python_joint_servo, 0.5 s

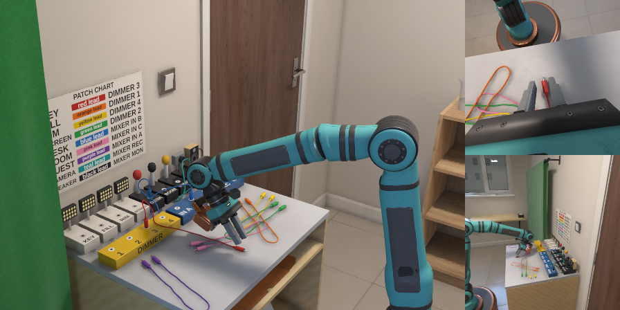R joints -39 7 106 7 101 11, 444 342 46, -51 -26 -82, -46 89 0, 26. Camera -710 1126 949, 76 -50 -41, -54 -84 2
arm.servo_j([-0.679, 0.115, 1.858, 0.115, 1.764, 0.187])
arm.gripper.move(0.026)

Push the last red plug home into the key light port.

arm.servo_j([-0.680, 0.141, 1.880, 0.114, 1.716, 0.182])
